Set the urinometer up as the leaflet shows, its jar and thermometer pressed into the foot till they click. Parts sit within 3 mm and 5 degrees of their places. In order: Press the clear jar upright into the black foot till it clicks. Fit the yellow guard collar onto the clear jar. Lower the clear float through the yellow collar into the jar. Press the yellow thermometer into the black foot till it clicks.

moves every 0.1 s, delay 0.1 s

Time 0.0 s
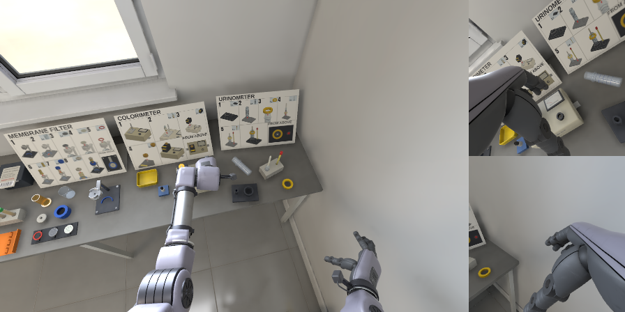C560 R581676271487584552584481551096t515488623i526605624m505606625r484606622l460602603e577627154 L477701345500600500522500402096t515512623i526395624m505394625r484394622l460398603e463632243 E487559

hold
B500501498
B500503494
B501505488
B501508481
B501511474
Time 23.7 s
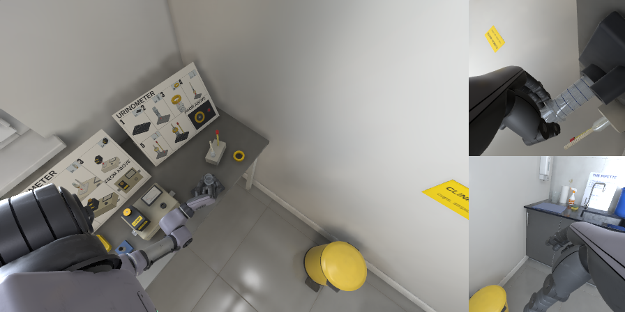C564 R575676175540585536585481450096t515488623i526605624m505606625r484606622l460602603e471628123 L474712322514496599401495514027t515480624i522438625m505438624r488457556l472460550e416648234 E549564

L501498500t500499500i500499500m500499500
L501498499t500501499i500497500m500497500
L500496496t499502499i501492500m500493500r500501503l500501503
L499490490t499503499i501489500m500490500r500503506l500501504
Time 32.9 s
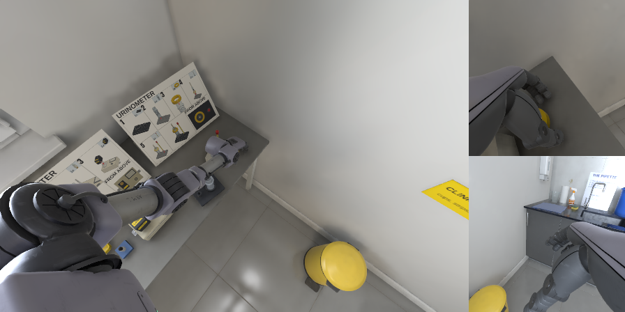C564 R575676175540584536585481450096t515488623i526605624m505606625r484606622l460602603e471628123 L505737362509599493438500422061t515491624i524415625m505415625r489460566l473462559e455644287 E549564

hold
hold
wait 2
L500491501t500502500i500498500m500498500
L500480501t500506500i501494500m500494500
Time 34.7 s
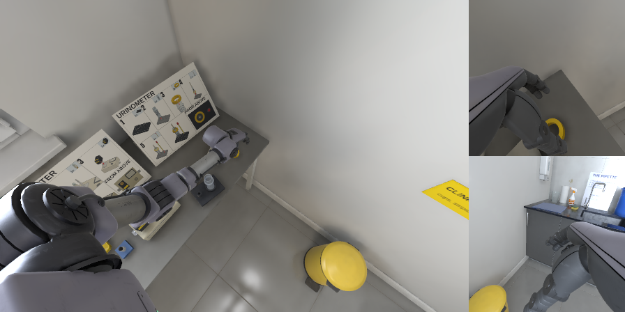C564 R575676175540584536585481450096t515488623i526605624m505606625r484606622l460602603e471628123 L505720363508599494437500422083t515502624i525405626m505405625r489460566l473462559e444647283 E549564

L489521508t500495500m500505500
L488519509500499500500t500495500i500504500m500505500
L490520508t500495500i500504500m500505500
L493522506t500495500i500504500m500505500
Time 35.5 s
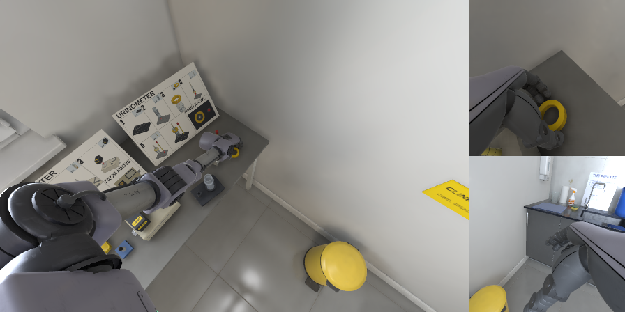C564 R575676175540584536585481450096t515488623i526605624m505606625r484606622l460602603e471628123 L499737367508599493438500422060t515491624i524415626m505417625r489460566l473462559e453642291 E549564

Lt500496500i500504500m500505500
Lt500496500i500505500m500505500
Lt500496500i500505500m500505500
Lt500496500i500505500m500505500
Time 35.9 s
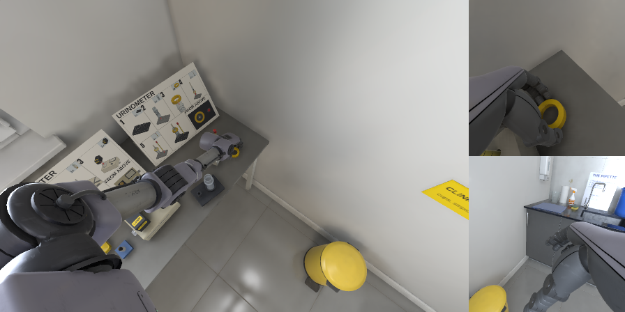C564 R575676175540584536585481450096t515488623i526605624m505606625r484606622l460602603e471628123 L499737368508599494438500422051t515487624i523420626m505421625r489460566l473462559e454642292 E549564

Lt500501500i500505500m500499500
Li499505500m500499500
Lt500496500i500501500m500502500
Lt501489499i500502499m500505499r500500498l500500498
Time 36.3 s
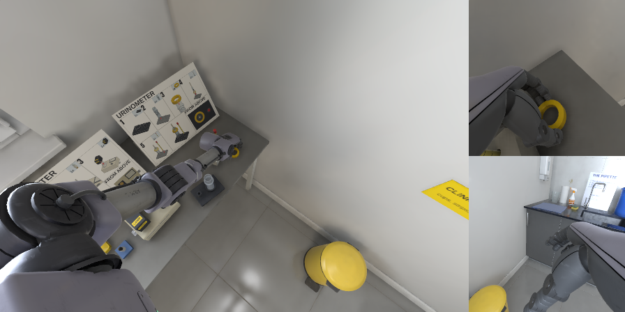C564 R575676175540584536585481450096t515488623i526605624m505606625r484606622l460602603e471628123 L499737368508599493438500422050t515488624i523424626m505421625r489460566l473462559e453642292 E549564

Lt501483498i500504499m500508499r500500497
Li499507499l500500497
Li499509499m500509498r500500497
Lt501486498r500500497l500500498
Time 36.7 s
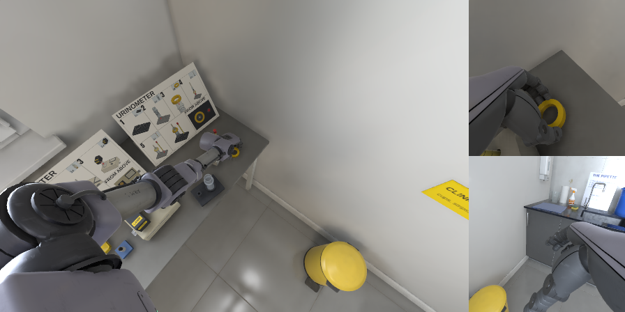C564 R575676175540584536585481450096t515488623i526605624m505606625r484606622l460602603e471628123 L499737368508599494438500422047t515485624i523423625m505422625r489460563l473462557e453642292 E549564

L499499499l500500498
L500489499i499508499r500500497l500500498
L501478499
L509468491t501485498r500499497l500499498
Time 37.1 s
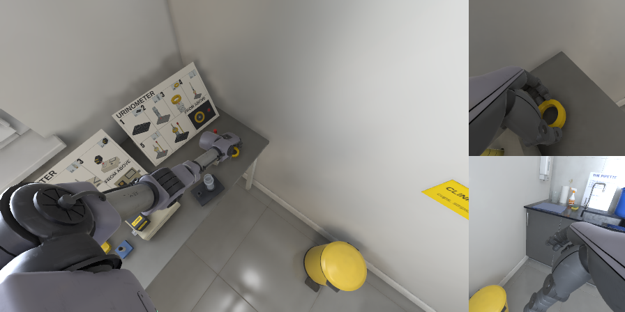C564 R575676175540585536585481450096t515488623i526605624m505606625r484606622l460602603e471628123 L499734367508599493438500422047t515485624i523424625m505423625r489460560l473462554e451643291 E549564

L514463481500499500500
L505462469500497499500
L488465464500494499500r500499499l500499498
L475467461500493500500
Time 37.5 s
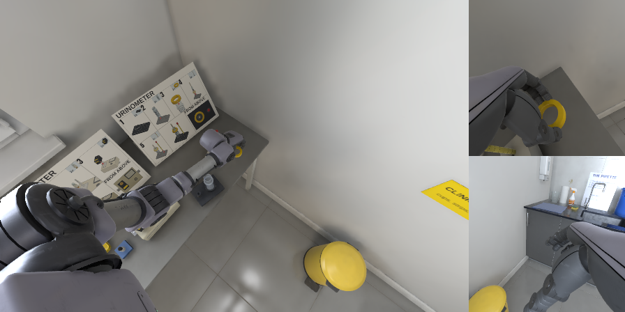C564 R576676176540584536585481450096t515488623i526605624m505606625r484606622l460602603e470628123 L501719358508599494440500420047t515485624i523424625m505423625r488459557l473461553e441648280 E549564

L472468461500493500500
L474469460499493500500m500508499r500499499l500499499
L475470459499493500500
L472472458499492500500
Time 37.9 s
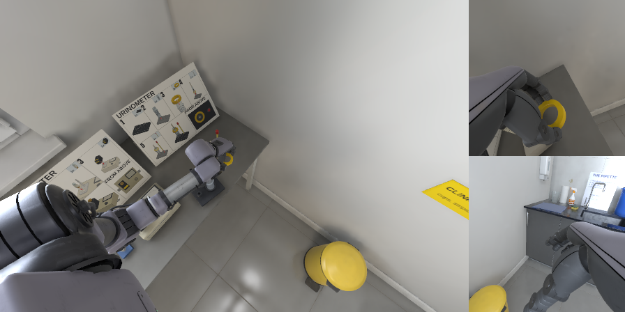C564 R575676176540584536585481450096t515488623i526605624m505606625r484606622l460602603e471628123 L490705342509600495449500414047t515485624i523424625m505423625r488458556l472460551e422650264 E549564

L469477460500492500500
L466485464500494500500
L467494468499495500500
L479507482
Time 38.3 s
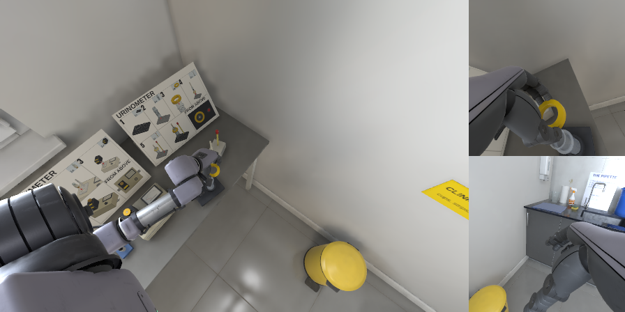C564 R575676175540585536585481450096t515488623i526605624m505606625r484606622l460602603e471628123 L477696326509600497458501409047t515485624i523424625m505423626r488457556l472460550e406646249 E549564

L492515493
L500512499
hold
L499501500
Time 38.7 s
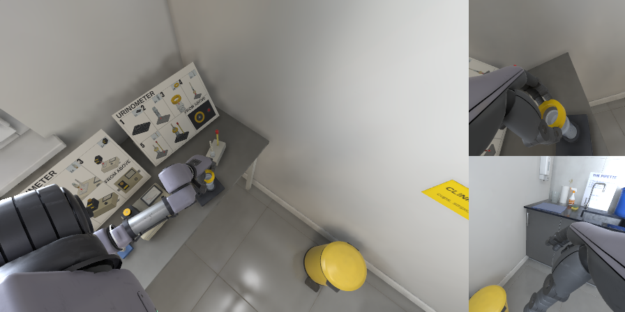C564 R575676175540584536585481450096t515488623i526605624m505606625r484606622l460602603e471628123 L474700322509599496460500408047t515485624i523424625m505423626r488457556l472460550e402644244 E549564

hold
L500501500
L500502501
L500504502
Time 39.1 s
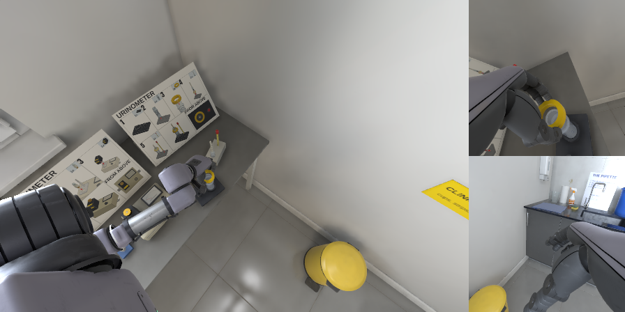C564 R575676175540584536585481450096t515488623i526605624m505606625r484606622l460602603e471628123 L473701322509599496460500408047t515485624i523424625m505423626r488457556l472460550e402644244 E549564

L500505502
L500506500
L500506500
L500506500
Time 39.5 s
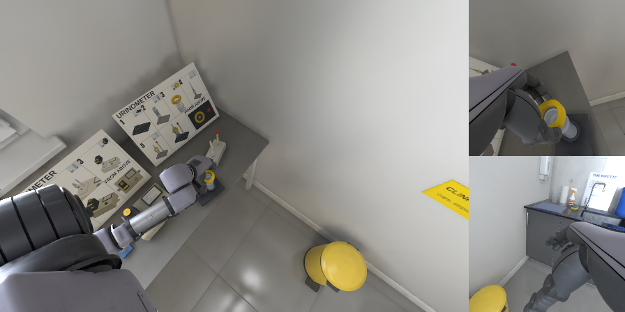C564 R575676175540584536585481450096t515488623i526605624m505606625r484606622l460602603e471628123 L473703323509599496460500408047t515485624i523424625m505423626r488457556l472460550e402644245 E549564

L500505500
L500505500
L500506500
L500506500
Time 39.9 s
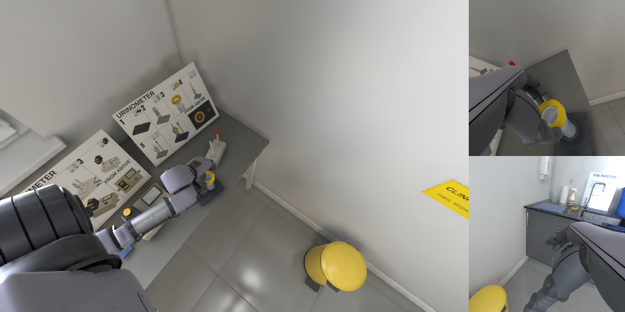C564 R575676175540584536585481450096t515488623i526605624m505606625r484606622l460602603e471628123 L473705323509599496460500408047t515485624i523424625m505423626r488457556l472460550e403644244 E549564

L500506500500500499500
L500505500
L500506500
L500506500
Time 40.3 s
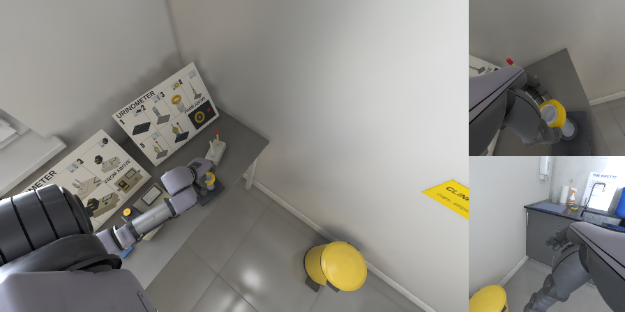C564 R575676175540585536585481450096t515488623i526605624m505606625r484606622l460602603e471628123 L473708323510599496460500408047t515485624i523424625m505423626r488457556l472460550e404644244 E549564

L500505500
L500505500
L500506500
L500505500
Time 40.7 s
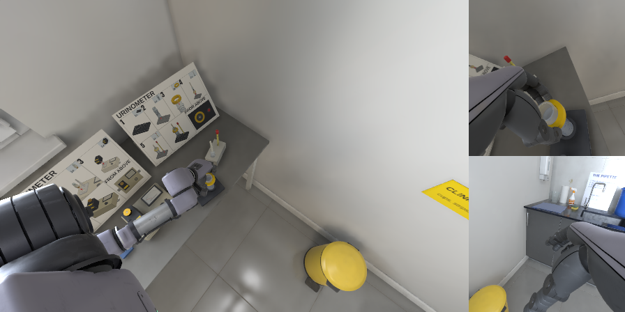C564 R575676175540584536585481450096t515488623i526605624m505606625r484606622l460602603e471628123 L473710323510599496460500408047t515485624i523424625m505423626r488457556l472460550e405645244 E549564

L500503500
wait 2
L500501500t501492499i500503499m500504499
Lt500501500i500501500m500501500
Li500499500m500499500
hold
Lt500499500i500499500m500498500
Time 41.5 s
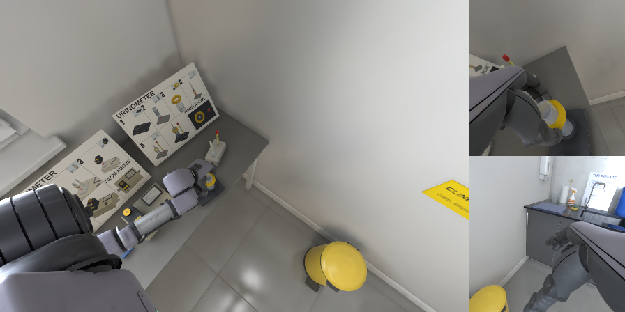C564 R575676175540584536585481450096t515488623i526605624m505606625r484606622l460602603e471628123 L473711323510599496460500408050t515488624i523423625m505422626r488457556l472460550e405645244 E549564

Lt500501500i500498500
Lt500505500i501495500m500495500
Lt500508500i501491500m500492500r500502505l500501504
Lt500505500r500501505l500501505
Lr500501505l500501505
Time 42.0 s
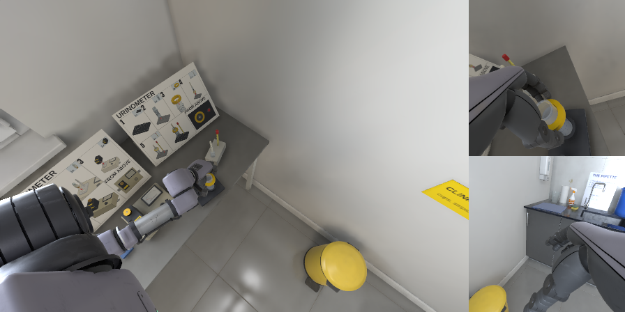C564 R575676175540584536585481450096t515488623i526605624m505606625r484606622l460602603e471628123 L473712323510599496460500408062t515493624i524416625m505415626r488459558l472460552e405645244 E549564

Lr500501505l500501504
Lr500501505l500501504
Lt500499500l500501503
hold
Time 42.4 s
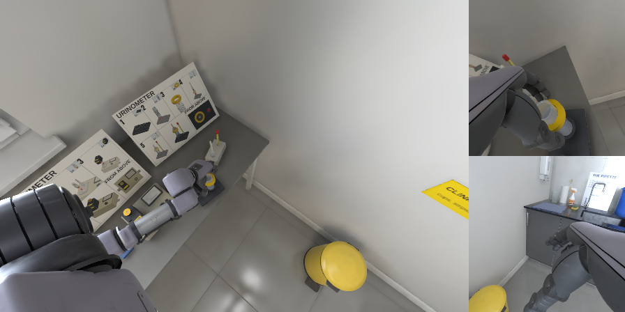C564 R575676175540584536585481450096t515488623i526605624m505606625r484606622l460602603e471628123 L474711323510599496460500408066t515494624i524413625m505413626r489460565l473462558e405645244 E549564

hold
L500486500t500497500i500504500m500504500
L500473502499500500500t500493500i499507500m500507500
L504467508496500498500t500490500i499510500m500510500
L509469513492501495500t500491500i500505500m500505500
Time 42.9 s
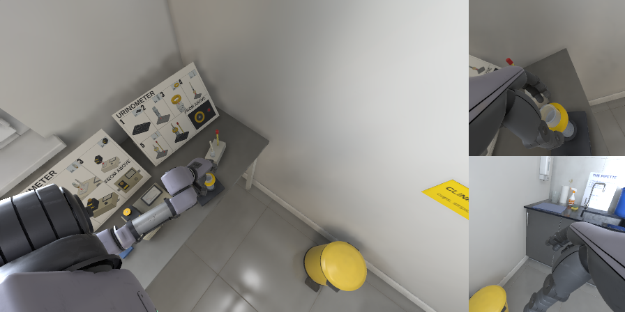C564 R575676175540585536585481450096t515488623i526605624m505606625r484606622l460602603e471628123 L473706323510599495460500408059t515491624i524417625m505416626r489460566l473462559e403644245 E549564

L514478517488502492500t500496500i500505500m500505500
L516487519486503490500t500497500m500503500
L514494518486503488500
L510497516487501487500t500500499
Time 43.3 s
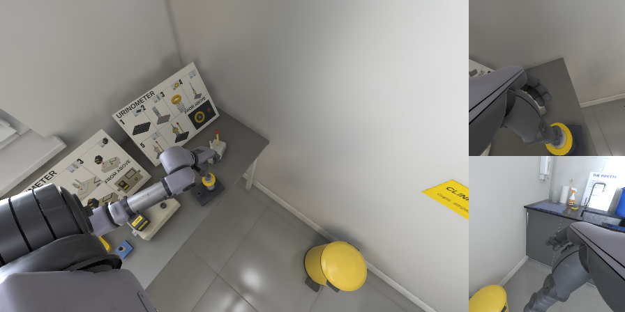C564 R575676175540584536585481450096t515488623i526605624m505606625r484606622l460602603e471628123 L479697329520596480457490410044t515483624i523424625m505424626r489460566l473462559e398641261 E549564

L505499514490499484500t500499500i500501500m500502500
L501502513494497483500m500501500
L496504510498494483500
L493505507501492483500m500499500
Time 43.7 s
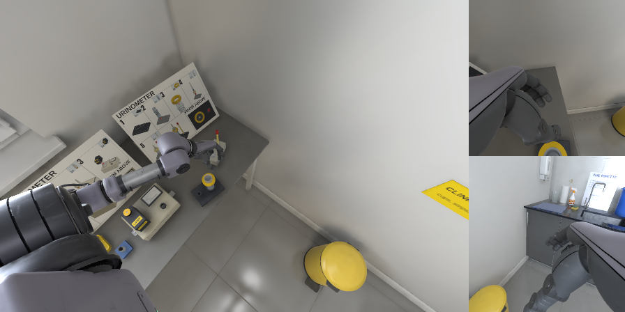C564 R575676175540584536585481450096t515488623i526605624m505606625r484606622l460602603e471628123 L483696334539586467455487412041t515482624i523425625m505426626r489460566l473462559e393635274 E549564

L490505504503491483500
L487505503505491484500
L484504501506490485500
L483502498507489486500
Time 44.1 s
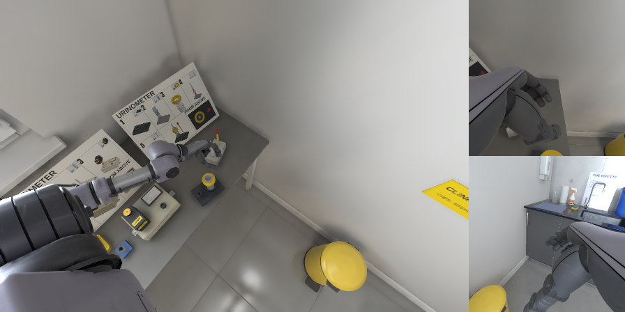C564 R575676175540585536585481450096t515488623i526605624m505606625r484606622l460602603e471628123 L480697337562574476464500407041t515481624i523426625m505425626r489460566l473462559e387632272 E549564

L482500496508489487500
L482499495508490486500
L481496494508490486500e493496484
L480495494508489486500
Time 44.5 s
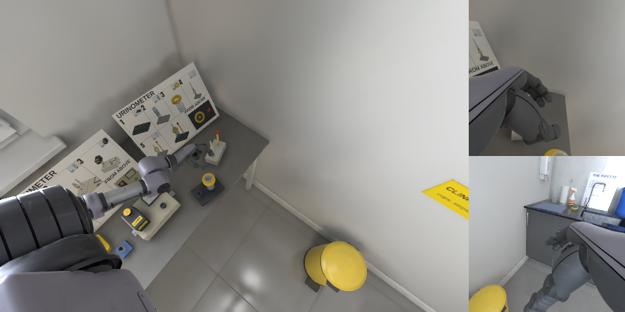C564 R575676175540585536585481450096t515488623i526605624m505606625r484606622l460602603e471628123 L473697337578562494480516403041t515481624i523426625m505425626r489460566l473462559e384631263 E549564

L480493493507488487500
L481492491507488487500
L481491494506487487500
L481492496505487487500
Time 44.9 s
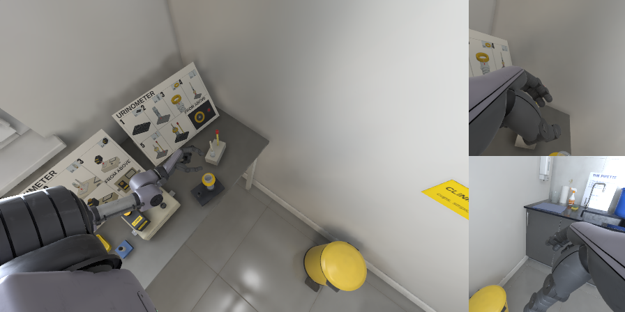C564 R575677175540585536585481450096t515488623i526605624m505606625r484606622l460602603e471628123 L464693335588545514500529404041t515481624i523426625m505425626r489460566l473462559e383631255 E549564

L482492497504487487500
L483493499502486488500
L485495502500485488500
L487497504499486488500
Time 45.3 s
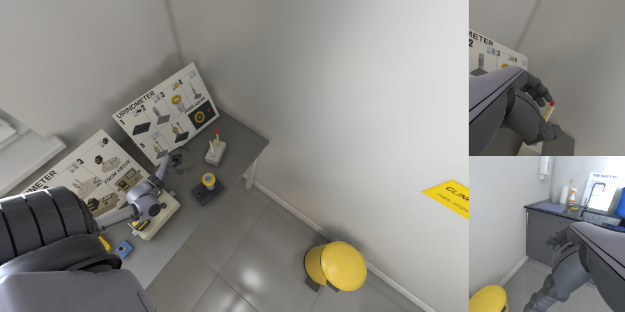C564 R575677175540584536585481450096t515488623i526605624m505606625r484606622l460602603e471628123 L457689334590528534524532408041t515481624i523426625m505425626r489460566l473462559e384632248 E549564

L490500506497486488500
L493502509494486488500
L499505512492488489500
L506508514490490490500
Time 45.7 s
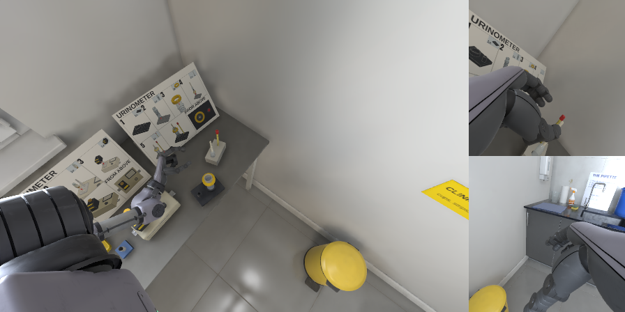C564 R575677175540584536585481450096t515488623i526605624m505606625r484606622l460602603e471628123 L452688337585514551548521415041t515481624i523426625m505425626r489460566l473462559e387634246 E549564

L516511516490492491500
L523513518490495492500
L523511516494498495500
L516508513
